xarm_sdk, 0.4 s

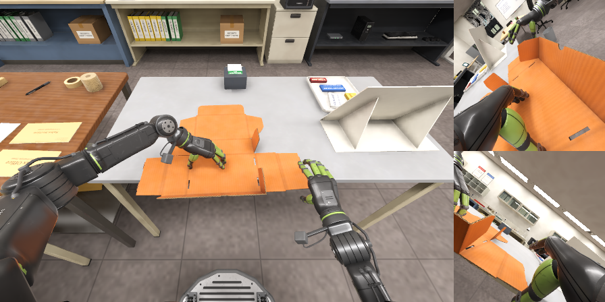R 414 -246 832, 73 6 -68, 68 6 73, 96, tips 15 -12 123, 21 104 125, 4 106 125, -12 107 121, -28 104 102. L 499 73 795, 2 -3 -100, -4 100 -3, 96, tips 14 13 122, 21 -106 124, 3 -106 125, -13 -107 122, -27 -103 103. Base. Head 0 50. Camera 94 -1 1364, 64 0 -77, 0 -100 0
right.set_servo_cartesian([414.0, -246.1, 832.2, 133.2, 0.3, 95.1])
right.set_gripper_position(850)
right.move_thumb(15.3, -11.9, 122.7)
right.move_index(21.0, 104.1, 124.8)
right.move_middle(4.0, 106.5, 125.2)
right.move_ring(-12.5, 106.5, 121.4)
right.move_little(-28.4, 104.2, 102.3)
left.set_servo_cartesian([498.9, 73.3, 794.7, -178.0, 0.9, -177.5])
left.set_gripper_position(850)
left.move_thumb(13.9, 13.0, 121.7)
left.move_index(21.1, -105.5, 124.3)
left.move_middle(3.2, -106.4, 125.3)
left.move_ring(-12.5, -107.0, 122.0)
left.move_little(-27.5, -103.3, 102.8)
base.move(0.0, 0.0, 0.0)
head.move(0.0, 50.1)

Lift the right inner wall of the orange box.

right.set_servo_cartesian([447.5, -248.4, 806.9, 130.0, 0.2, 92.5])
right.move_thumb(15.3, -11.4, 122.6)
right.move_index(21.1, 105.6, 123.7)
right.move_middle(4.0, 105.7, 125.3)
right.move_ring(-12.5, 106.6, 121.4)
right.move_little(-28.4, 104.3, 102.2)
left.set_servo_cartesian([496.1, 76.7, 779.8, -178.9, 0.1, -177.8])
left.set_gripper_position(788)
left.move_thumb(12.4, 7.1, 122.7)
left.move_index(21.0, -104.8, 124.5)
left.move_middle(4.9, -95.4, 127.7)
left.move_ring(-12.5, -107.2, 121.9)
left.move_little(-27.7, -104.9, 102.3)
base.move(-0.1, 0.0, 0.0)
head.move(0.1, 50.0)
